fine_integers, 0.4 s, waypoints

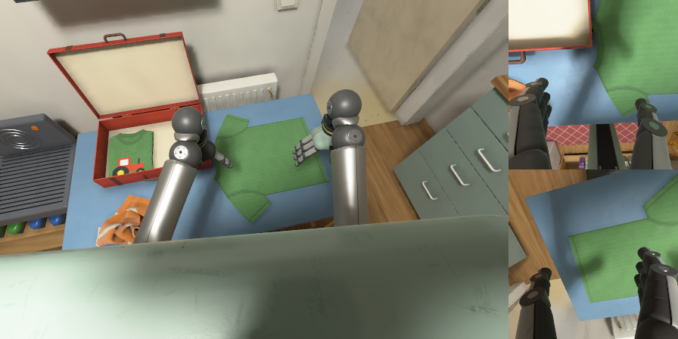R 468 -248 188, 0 0 -100, 0 100 0, 126, tips 0 -75 145, 23 74 147, 0 74 147, -23 74 147. L 469 124 163, 0 0 -100, 0 -100 0, 126, tips 0 76 145, 23 -74 147, 0 -74 147, -23 -74 147. Base. Head -5 64. Camera 116 -5 840, 44 -4 -90, -8 -100 0
46753,-24826,18758,-2,-31406,-3,12610,0,-7528,14510,2303,7360,14675,0,7360,14675,-2303,7360,14675,46874,12441,16266,-31415,1,16,12610,0,7575,14485,2303,-7409,14653,0,-7409,14653,-2303,-7409,14653,0,0,0,-828,11155

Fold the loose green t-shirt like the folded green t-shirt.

46579,-24798,18874,-2,-31406,-3,12610,0,-7528,14510,2303,7360,14675,0,7360,14675,-2303,7360,14675,46703,12468,16374,-31415,1,16,12610,0,7575,14485,2303,-7409,14653,0,-7409,14653,-2303,-7409,14653,1104,-2,-260,-828,11155
